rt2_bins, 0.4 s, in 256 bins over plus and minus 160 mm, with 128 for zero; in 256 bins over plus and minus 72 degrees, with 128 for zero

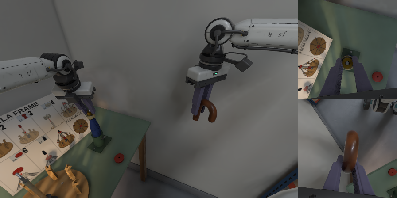R 390 -372 305, 0 0 -100, 0 100 0, 22. L 672 -9 233, 29 -15 -95, -43 -90 1, 24. Base. Camera 149 -41 600, 74 -39 -56, -46 -89 0

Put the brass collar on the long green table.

0 128 128 128 128 128 128 255 128 128 148 128 128 128 216 128 128 128
